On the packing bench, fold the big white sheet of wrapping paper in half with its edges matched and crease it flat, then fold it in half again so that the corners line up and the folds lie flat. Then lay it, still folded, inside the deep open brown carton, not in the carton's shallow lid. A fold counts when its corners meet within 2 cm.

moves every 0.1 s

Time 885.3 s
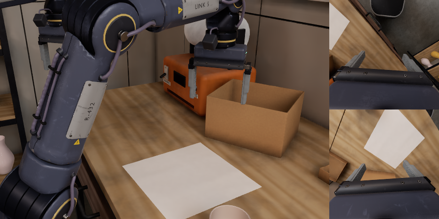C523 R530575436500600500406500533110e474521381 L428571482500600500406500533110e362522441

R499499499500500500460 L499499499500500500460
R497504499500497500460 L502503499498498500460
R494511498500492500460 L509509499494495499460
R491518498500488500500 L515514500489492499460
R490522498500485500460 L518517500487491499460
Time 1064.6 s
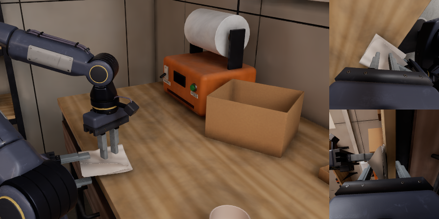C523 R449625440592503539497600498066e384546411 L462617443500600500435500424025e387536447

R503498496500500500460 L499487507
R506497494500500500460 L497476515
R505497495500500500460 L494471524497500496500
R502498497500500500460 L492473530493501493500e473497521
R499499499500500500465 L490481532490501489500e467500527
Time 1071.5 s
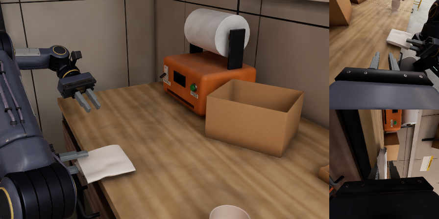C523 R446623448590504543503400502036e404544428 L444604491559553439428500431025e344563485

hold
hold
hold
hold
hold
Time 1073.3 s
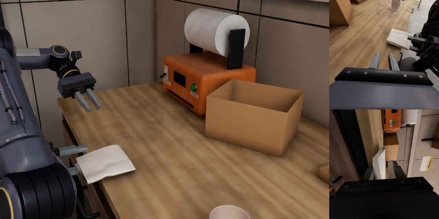C523 R446622448590504543503400502050e405542428 L444604491559553439428500431025e344563485

R500505499
R500505499501500500460
R500505499501500500466
hold
hold
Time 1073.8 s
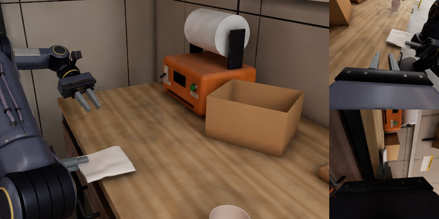C523 R446624448590503543503400501002e403545429 L444604491559553439428500431025e344563485

hold
R506485501
R511469503
R516457504
R518453505500500500500
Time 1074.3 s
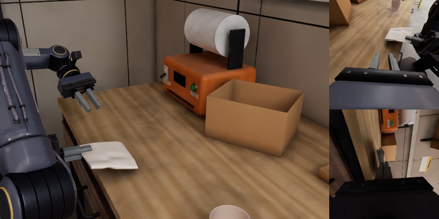C523 R450614449590504544504400502002e412535423 L444604491559553439428500431025e344563486

R523453507
R527454508500499500500
R533460509500498500500
R539464510500497500500
R543471511500497500500
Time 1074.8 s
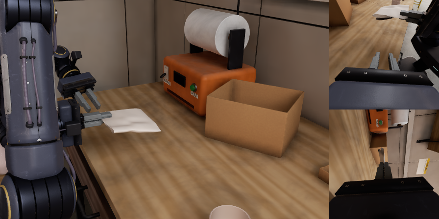C523 R465592454589505545504400502002e439519404 L444604491559553439428500431025e344563486

R545476512500497501500
R547479512499496501500
R548479513499496501500
R548480513499496501500
R548480513500496501500
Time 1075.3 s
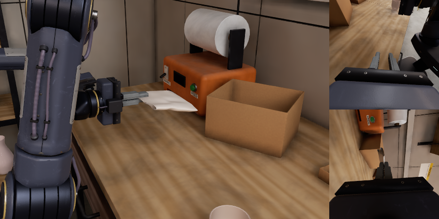C523 R489581461586507550506400504002e459517385 L444604491559553439428500431025e344563485

R548481514499495502500
R547483515498494503500
R547485516496493505500
R547486517495492506500
R547487518494491506500
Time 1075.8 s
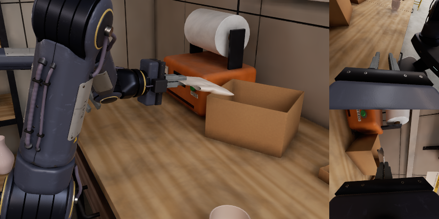C523 R515572469580515558512401510002e467518371 L444604491559553439428500431025e344563485

R546489519494490507500
R545492519493490509500
R544493519492489509500
R530495514494492506500
R516497509497495504500
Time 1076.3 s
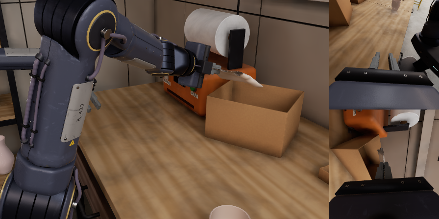C523 R536569477568531566520405524002e467518373 L444604491559553439428500431025e344563485

R508502507498497503500e496498515
R507504505498497503500e488496522
R507499505498497502500e479494527
R507497504498498502500e472495534
R509497503498499501500e466497544
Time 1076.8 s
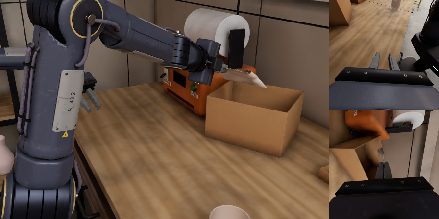C523 R541569481562538569524408530002e460516384 L444604491559553439428500431025e344562486

R508493502499498500500e466501545
R508492502499498501500e476504536
R509494502499498501500e489506527
R519496506496496503500e500511536
R532495513494493506500e514520550
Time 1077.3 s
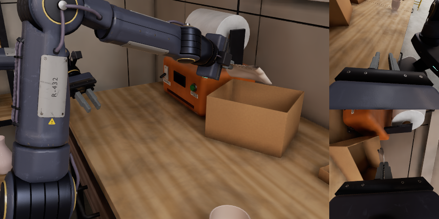C523 R547567483558542570525409534002e450519402 L444604491559553439428500431025e344562485

R535497515492492508500
R528499512494493507500
R515498505497495504500
R505498501
hold
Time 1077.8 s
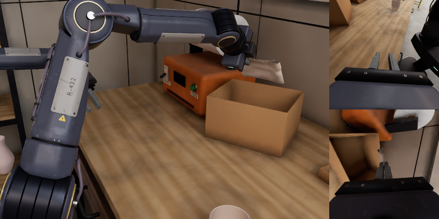C523 R559566489546553571529415545002e460527417 L444604491559553439428500431025e344562485

R499498499
hold
hold
hold
R498498499
hold
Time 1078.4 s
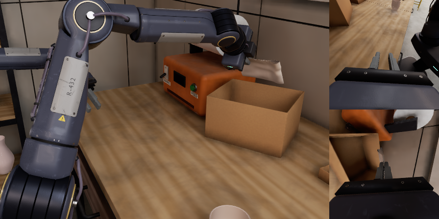C523 R559566489546553571529415544002e460527416 L444604491559553439428500431025e344562485

hold
hold
R502510505495500503500
R504521511490500506500
R506529515486500508500
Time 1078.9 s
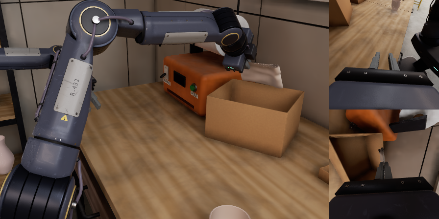C523 R560570491544560567532420550002e462530421 L444604491559553439428500431025e344562485

R506531515486500509500
R506531514487500509500
R505530513488500508500
R504529510489500507500
R503526508492500506500
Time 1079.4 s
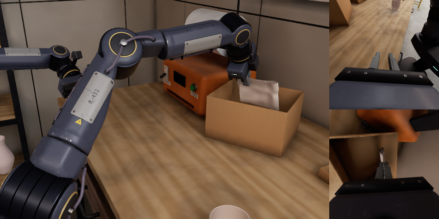C523 R564588499533580550544441567002e473546434 L444604491559553439428500431025e344562485

R503523505494500504500
R503522504495500503500
R502521504496500503500
R501520504496500503500
R501518503496499502500
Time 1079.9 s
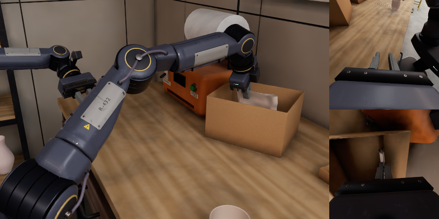C523 R565599501528586542547450572002e481556437 L444604491559553439428500431025e344562485

R501516502497500502500
R500509501
hold
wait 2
R499500499500500500540
R499500499500500500540
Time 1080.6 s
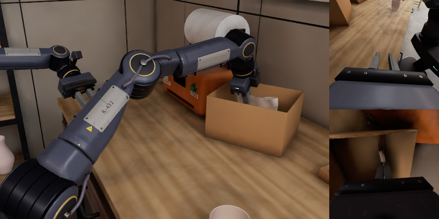C523 R566603502527587540548452573002e483560438 L444604491559553439428500431025e344562485

R499499499500499500540
R499499499500499500540
R499499499500500500540
R498499499500500500540
R498499499500500500540
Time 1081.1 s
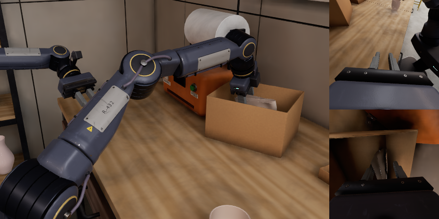C523 R566603502527588540548452574053e483560438 L444604491559553439428500431025e344562485

R499499499500500500540
R499499499500500500527
R499499499
hold
hold
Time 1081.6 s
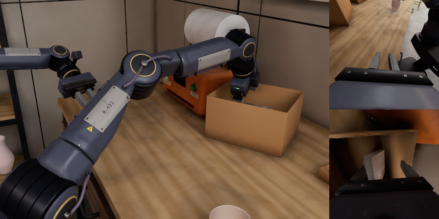C523 R566603502526588540547452574095e483560438 L444604491559553439428500431025e344562485

hold
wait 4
R498503497498500502500
R497507496495500503500
R496510495494500504500
R495510495494500504500
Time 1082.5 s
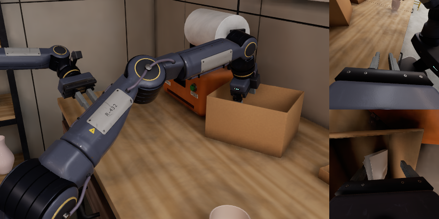C523 R565605501524590536549457576095e486563438 L444604491559553439428500431025e344562485

R496509494494500504500
R496509494494500504500
R496509495494500504500
R496508495495500504500
R496506495497500502500
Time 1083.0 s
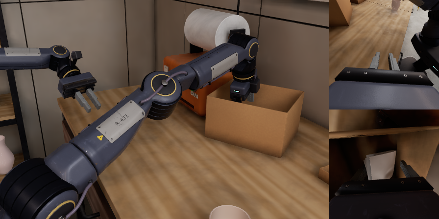C523 R564610499517595525552470580095e497573434 L444604491559553439428500431025e344562485

Re506506498
R496498499500500500500
hold
hold
hold
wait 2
